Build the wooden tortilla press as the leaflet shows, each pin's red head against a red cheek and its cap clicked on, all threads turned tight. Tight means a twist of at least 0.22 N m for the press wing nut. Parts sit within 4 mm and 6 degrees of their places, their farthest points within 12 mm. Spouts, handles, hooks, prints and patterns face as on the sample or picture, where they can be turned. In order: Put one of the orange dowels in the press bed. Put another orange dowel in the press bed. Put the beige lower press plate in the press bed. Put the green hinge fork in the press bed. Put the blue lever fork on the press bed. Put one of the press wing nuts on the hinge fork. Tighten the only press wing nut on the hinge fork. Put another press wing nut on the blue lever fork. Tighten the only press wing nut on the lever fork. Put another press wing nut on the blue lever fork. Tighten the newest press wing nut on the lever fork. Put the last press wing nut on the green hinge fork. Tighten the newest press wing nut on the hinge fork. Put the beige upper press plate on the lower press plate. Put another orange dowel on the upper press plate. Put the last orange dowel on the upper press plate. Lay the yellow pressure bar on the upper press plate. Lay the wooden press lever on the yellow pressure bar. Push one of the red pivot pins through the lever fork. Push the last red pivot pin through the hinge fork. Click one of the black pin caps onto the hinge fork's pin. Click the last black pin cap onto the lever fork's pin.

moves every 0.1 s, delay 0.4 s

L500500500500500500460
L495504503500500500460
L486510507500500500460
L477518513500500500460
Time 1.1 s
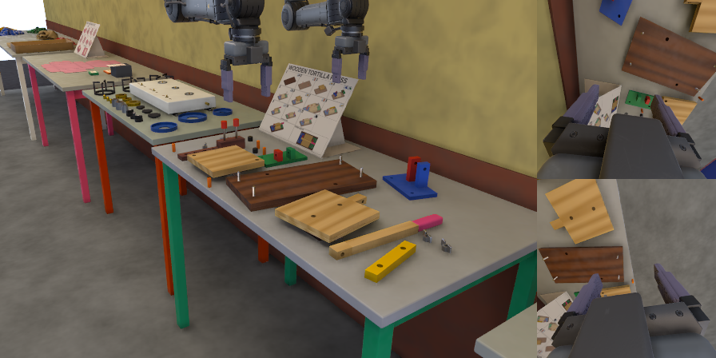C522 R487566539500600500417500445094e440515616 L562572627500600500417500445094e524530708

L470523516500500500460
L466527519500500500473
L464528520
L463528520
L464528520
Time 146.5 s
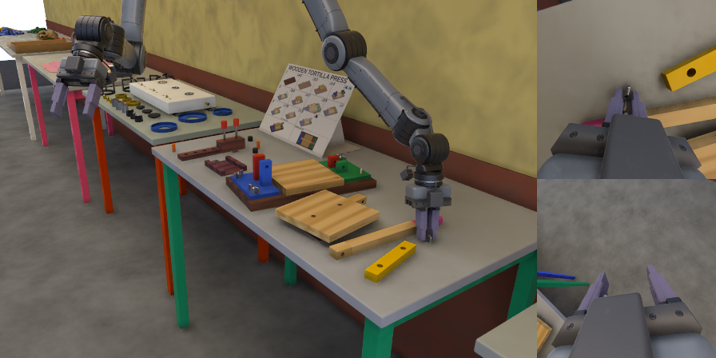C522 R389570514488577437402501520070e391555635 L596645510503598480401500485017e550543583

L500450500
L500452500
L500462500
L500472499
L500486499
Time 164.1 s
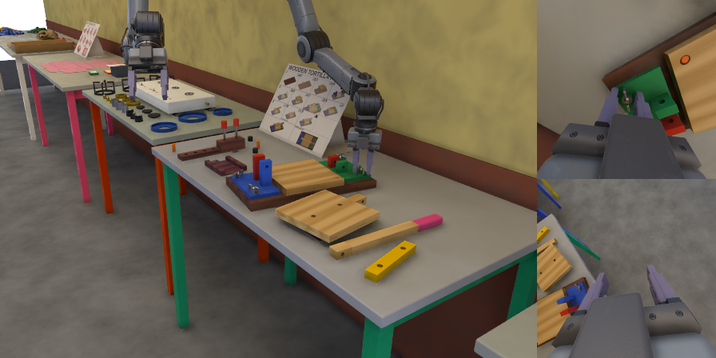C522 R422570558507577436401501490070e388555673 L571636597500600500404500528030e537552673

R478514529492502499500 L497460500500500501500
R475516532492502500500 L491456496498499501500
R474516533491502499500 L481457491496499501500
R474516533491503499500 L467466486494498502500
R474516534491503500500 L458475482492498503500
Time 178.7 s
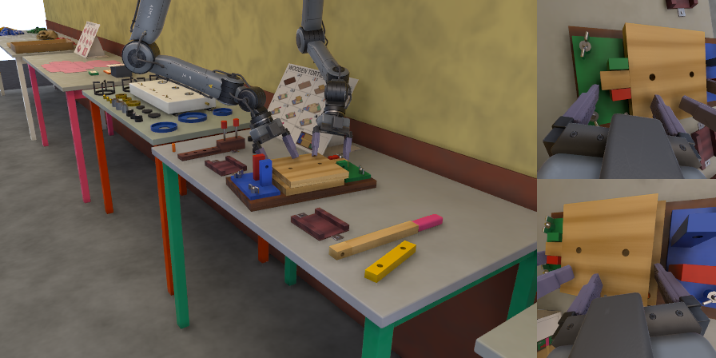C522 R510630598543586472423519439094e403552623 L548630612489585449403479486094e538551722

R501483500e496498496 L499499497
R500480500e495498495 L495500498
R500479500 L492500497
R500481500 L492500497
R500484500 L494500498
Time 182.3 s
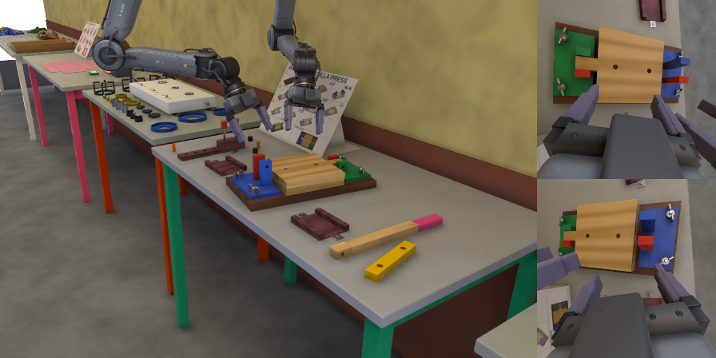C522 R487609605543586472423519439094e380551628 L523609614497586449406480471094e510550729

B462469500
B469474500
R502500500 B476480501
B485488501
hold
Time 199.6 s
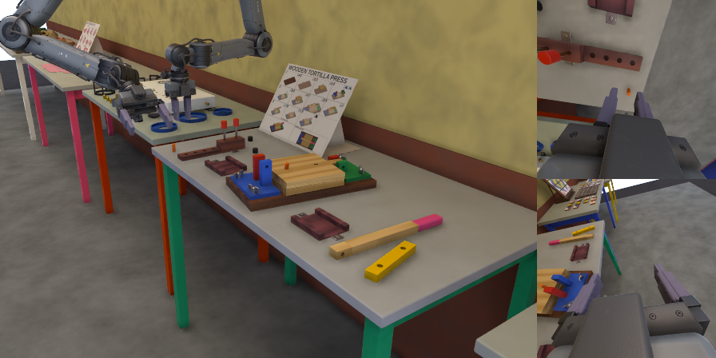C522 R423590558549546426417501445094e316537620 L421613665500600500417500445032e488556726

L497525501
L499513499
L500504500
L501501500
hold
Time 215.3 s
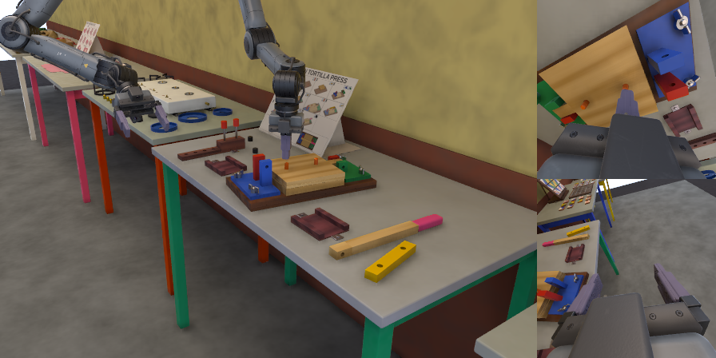C522 R420591554545548425414501448094e316536619 L513619588500600501402500520000e491549672

R474508463508514502500e505499488 L523474512488486500500
R476508465508513502500 L524474512488487499500
R477507467507512502500 L523474512488487498500
R482506475506509501500 L523474512488486498500
R488505484504506501500 L524474512488486498500
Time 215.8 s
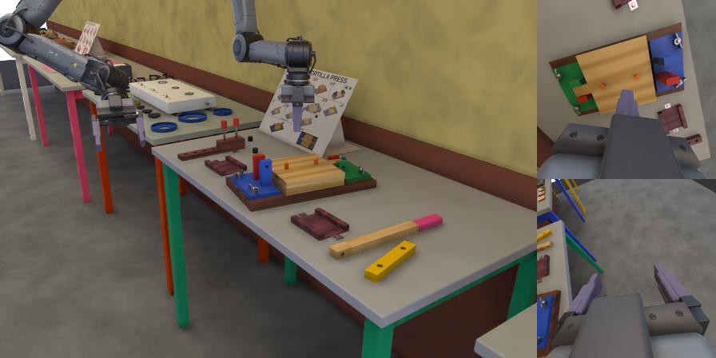C522 R407595534523561424404501471094e318536614 L521601593500599483400500500000e481554679

R494502492502503500500 L524474512489487497500
L524473512489487496500
L524473512489486495500
L525473513489486494500
L525472513489487494500
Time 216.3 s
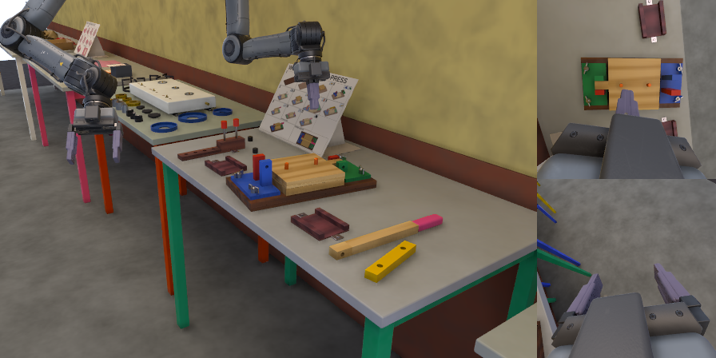C522 R396599519507570429400500491094e322538611 L534586600510592461403499474000e473556684

L525472513490487494500
L525473513490487493500
L526473514490486492500
L526472515491486492500
L525471515491487492500
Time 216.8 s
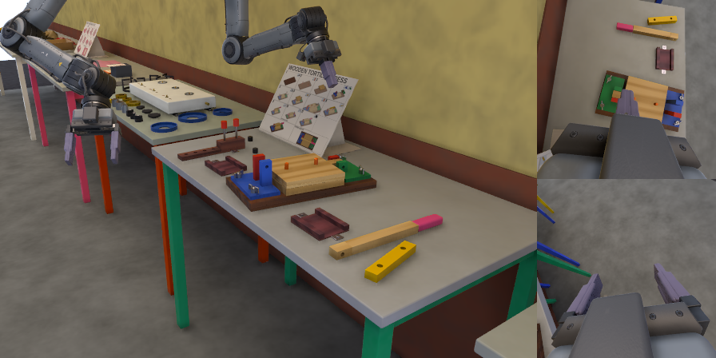C522 R395599518507570429400501491094e323538611 L548570607530580448413500450000e472558693

L525471514491487491500
L525472514492487490500
L525472515493487490500e573459539
L524472515493487491500e573450526
L522475514494488492500e563451511
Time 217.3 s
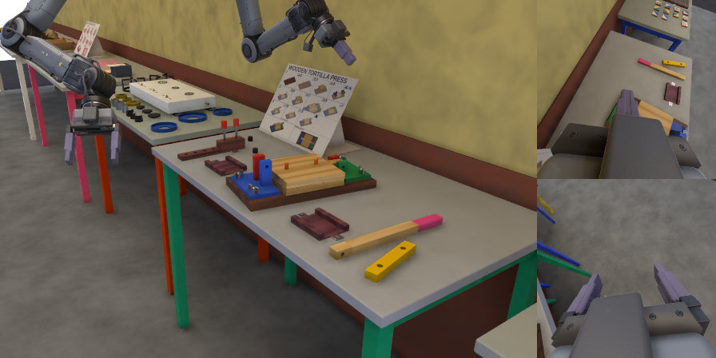C522 R395599518507570429400501491094e323538611 L562554615555564446429500429000e490557715

L518481512496490493500e547459500
L510490508498494496500
L504497504
hold
hold
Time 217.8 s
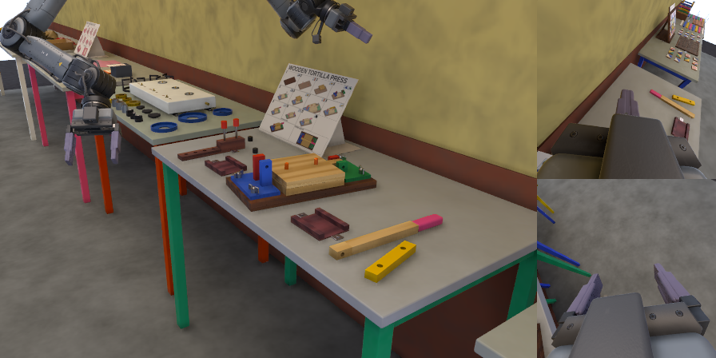C522 R395599518507570429400501491094e322538611 L575539622576545454448500414000e527535732

hold
hold
hold
R501500499
hold
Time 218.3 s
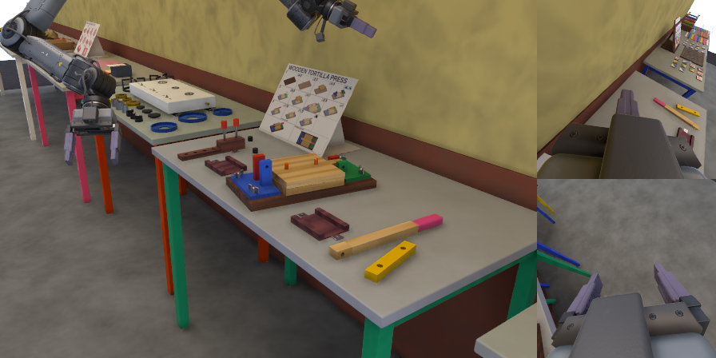C522 R395599518507570429400501491094e323538611 L578536624580542457453500412000e533529732

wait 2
B501500502
B501499506
R500500500 B502496513
B502494521
B503492528
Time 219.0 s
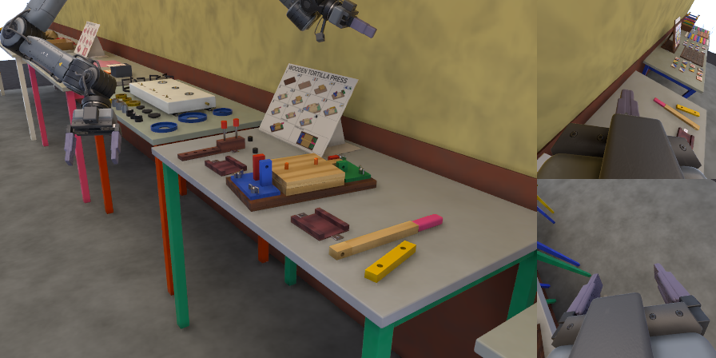C522 R396599518507570429400501491094e323539611 L578537624580542457453500412000e533529732

B504491534
B506489540
B506487546
B507486552
B508485558
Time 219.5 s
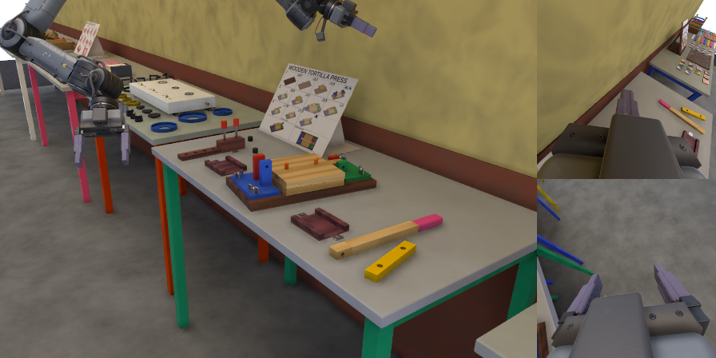C522 R404599515511570430401501485094e326538603 L579537632583542462458500409000e528529737

B508483563
B509482567
B509481570
B510481573
B511480577
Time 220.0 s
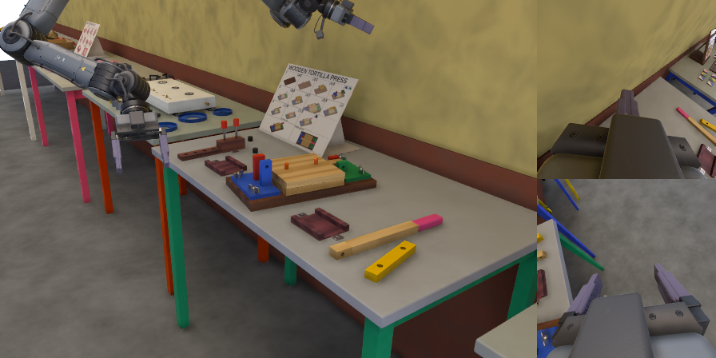C522 R432599508524570433406501467094e339539580 L582537657588542478476500403000e512529749

L501500500 B511479579
B511478580
B511478581
B511479582
B511479582
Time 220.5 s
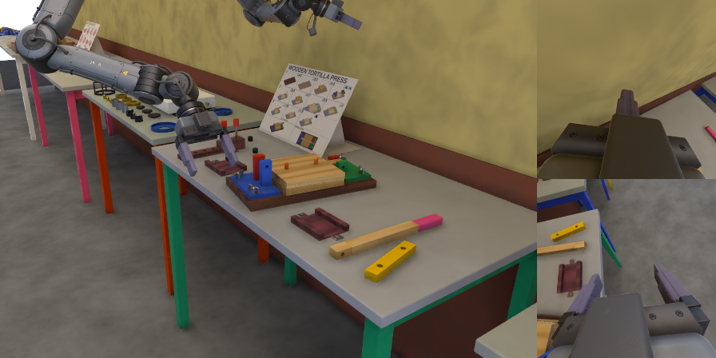C522 R474599508542570442419501442094e364539552 L577537692591542503504500400000e485529762

B511479581
B511479579
B511479577
B510480574
B510481571
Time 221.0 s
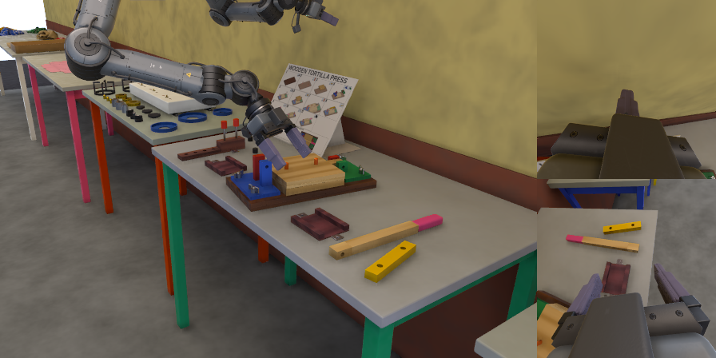C522 R520599523558570458441501419094e402539530 L560536730585542532535500406000e450529767

B509482567
B508483563
B508484559
B507486554
B506487548
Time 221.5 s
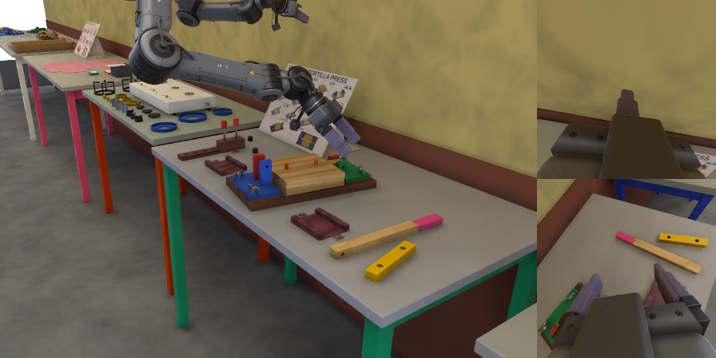C522 R556599548567570477467501406094e441539521 L534537758572542555561500421000e418529762

B505489542
B505490535
B504492528
B503494522
B501496516
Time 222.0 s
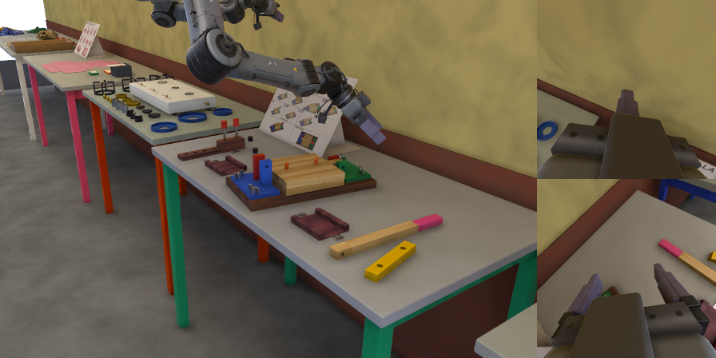C522 R578599574571570492489501401094e472539522 L510536774558542570577500436000e396529752

B501498508
hold
hold
hold
hold
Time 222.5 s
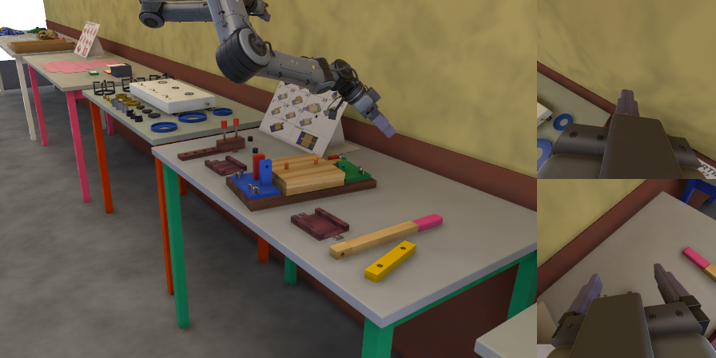C522 R586599588571570500499501400094e486539524 L498536779550542576583500444000e387529745

hold
R498501489500497502460
R496502477500495503460
R494504465500493504460
R493505459500490506500
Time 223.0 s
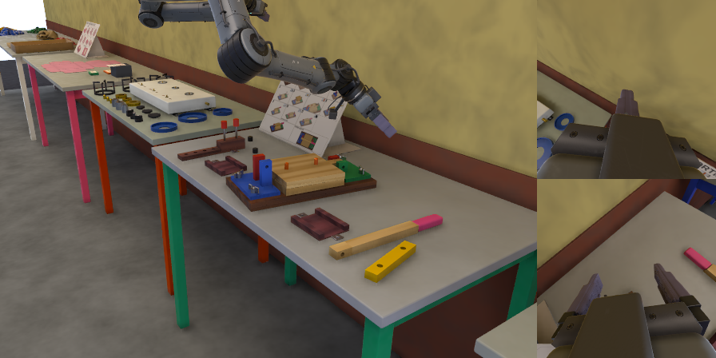C522 R586599588571570500499501400094e486539524 L497537779550542576583500445000e386529745

R492505454499489507462e494472471
R492504453499489507500e498468472
R492504453499489507500
R492505453498489506500
R492505453498490506500
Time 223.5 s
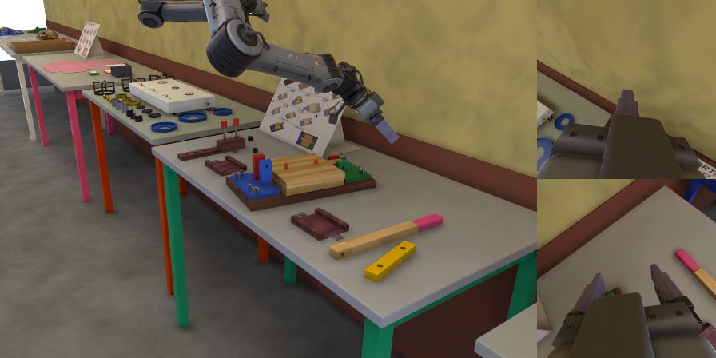C522 R584600574566575508511501401076e481532515 L497536779550542576583500445000e386529745

R492505452498490507500
R492505452498489507500
R491505452497489506500
R491505452497489506500
R491504452497489506500e513479495
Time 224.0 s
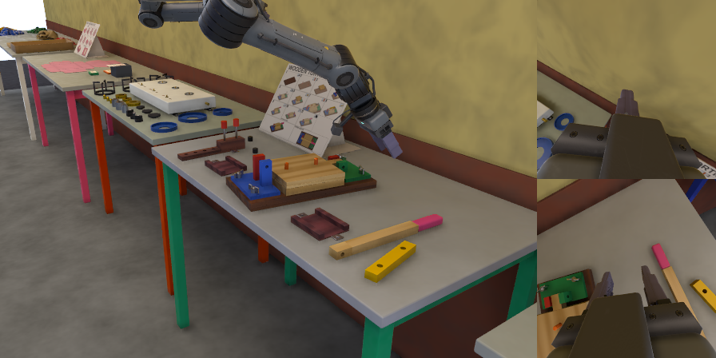C522 R579603548554582518531501405052e480515502 L497537779550542576583500445000e386529745

R492504452496489505500e516481497
R492505452496490505500e518483499
R491505452496490506500e521486502
R492505452496489506500
R493504456496490504500
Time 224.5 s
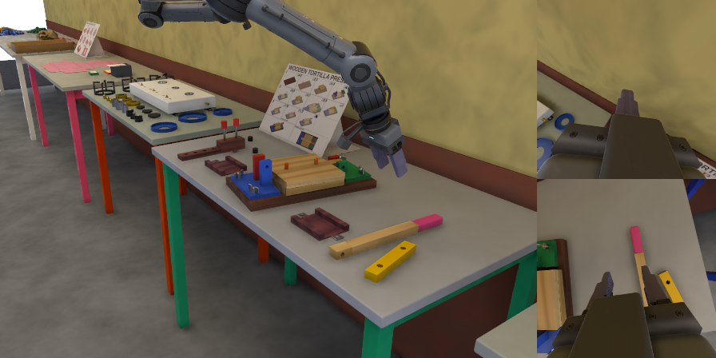C522 R574605521539589524551501414052e484503498 L497537779550542576583500445000e386529745

R493503460496491504500
R494503466496493504500
R497501474497495502500
R496502485498497501500
R498502495499499501500
